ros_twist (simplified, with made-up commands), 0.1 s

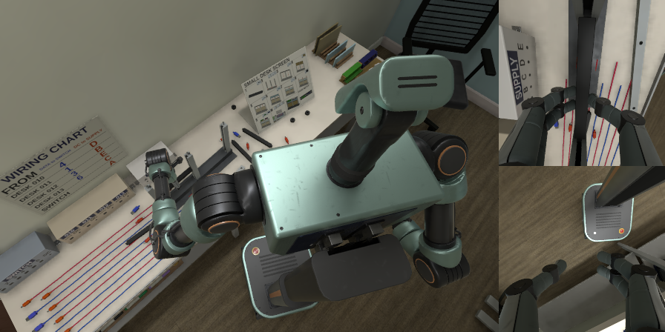R 130 -256 133, -5 4 -100, 2 100 4, 45, tips 0 -31 145, 12 30 146, -12 30 146. L 406 433 155, 3 2 -100, -84 -54 -4, 13, tips 0 16 145, 12 -14 146, -12 -14 146. Base. Camera -119 221 1271, 43 -10 -90, -23 -97 0

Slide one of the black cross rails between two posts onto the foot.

right_twist: {linear: {x: 0.000, y: 0.000, z: 0.000}, angular: {x: 0.00, y: 0.00, z: 0.00}}
right_gripper: {position: 0.045}
right_thumb: {thumb_x: 0.000, thumb_y: 0.000, thumb_z: 0.000}
right_index: {index_x: 0.000, index_y: 0.000, index_z: 0.000}
right_middle: {middle_x: 0.000, middle_y: 0.000, middle_z: 0.000}
left_twist: {linear: {x: 0.003, y: -0.002, z: -0.170}, angular: {x: -0.02, y: -0.02, z: 0.00}}
left_gripper: {position: 0.000}
left_thumb: {thumb_x: 0.000, thumb_y: 0.000, thumb_z: 0.000}
left_index: {index_x: 0.000, index_y: 0.000, index_z: 0.000}
left_middle: {middle_x: 0.000, middle_y: 0.000, middle_z: 0.000}
cmd_vel: {linear: {x: 0.000, y: 0.000}, angular: {z: 0.00}}
